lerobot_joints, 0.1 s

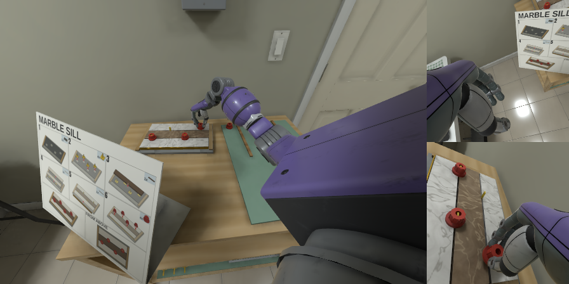R joints 65 46 -2 71 55 -78 -25, 588 -458 59, -1 0 -100, 98 22 -1, 15, tips 14 30 124, 25 57 125, 6 62 125, -10 43 56. L joints 150 28 -80 34 90 -115 -19, 557 293 435, -37 20 -91, -79 44 42, 30, tips 15 -24 125, 23 -69 125, 6 -69 125, -10 -40 66. Torso joints 391. Base. Head -49 41. Camera 154 -62 458, 50 -56 -66, -75 -66 0
{"right_j1.pos": 65.2, "right_j2.pos": 45.6, "right_j3.pos": -1.7, "right_j4.pos": 71.1, "right_j5.pos": 55.1, "right_j6.pos": -77.5, "right_j7.pos": -24.7, "right_grip.pos": 16, "right_thumb_x.pos": 13.6, "right_thumb_y.pos": 29.5, "right_thumb_z.pos": 124.0, "right_index_x.pos": 24.8, "right_index_y.pos": 57.3, "right_index_z.pos": 125.1, "right_middle_x.pos": 6.0, "right_middle_y.pos": 61.6, "right_middle_z.pos": 124.8, "right_ring_x.pos": -10.3, "right_ring_y.pos": 42.8, "right_ring_z.pos": 56.2, "left_j1.pos": 150.2, "left_j2.pos": 27.7, "left_j3.pos": -79.7, "left_j4.pos": 34.0, "left_j5.pos": 90.2, "left_j6.pos": -115.1, "left_j7.pos": -19.2, "left_grip.pos": 31, "left_thumb_x.pos": 15.2, "left_thumb_y.pos": -24.4, "left_thumb_z.pos": 124.6, "left_index_x.pos": 23.4, "left_index_y.pos": -69.1, "left_index_z.pos": 124.9, "left_middle_x.pos": 5.9, "left_middle_y.pos": -69.2, "left_middle_z.pos": 125.2, "left_ring_x.pos": -10.1, "left_ring_y.pos": -40.2, "left_ring_z.pos": 65.8, "t1.pos": 391.2, "forward.pos": 0.0, "left.pos": 0.0, "turn_left.pos": 0.0, "pan.pos": -48.6, "tilt.pos": 41.3}

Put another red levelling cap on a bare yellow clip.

{"right_j1.pos": 60.1, "right_j2.pos": 42.9, "right_j3.pos": -0.3, "right_j4.pos": 82.0, "right_j5.pos": 35.4, "right_j6.pos": -78.3, "right_j7.pos": 7.4, "right_grip.pos": 0, "right_thumb_x.pos": 16.6, "right_thumb_y.pos": 43.5, "right_thumb_z.pos": 120.0, "right_index_x.pos": 21.7, "right_index_y.pos": 45.5, "right_index_z.pos": 120.5, "right_middle_x.pos": 5.9, "right_middle_y.pos": 55.6, "right_middle_z.pos": 122.8, "right_ring_x.pos": -10.3, "right_ring_y.pos": 42.9, "right_ring_z.pos": 56.1, "left_j1.pos": 150.2, "left_j2.pos": 27.7, "left_j3.pos": -79.7, "left_j4.pos": 34.1, "left_j5.pos": 90.2, "left_j6.pos": -115.0, "left_j7.pos": -19.2, "left_grip.pos": 31, "left_thumb_x.pos": 15.4, "left_thumb_y.pos": -24.1, "left_thumb_z.pos": 124.7, "left_index_x.pos": 23.4, "left_index_y.pos": -69.1, "left_index_z.pos": 124.9, "left_middle_x.pos": 5.9, "left_middle_y.pos": -69.4, "left_middle_z.pos": 125.8, "left_ring_x.pos": -10.1, "left_ring_y.pos": -40.2, "left_ring_z.pos": 65.9, "t1.pos": 391.5, "forward.pos": 0.1, "left.pos": 0.0, "turn_left.pos": 0.0, "pan.pos": -48.4, "tilt.pos": 41.3}
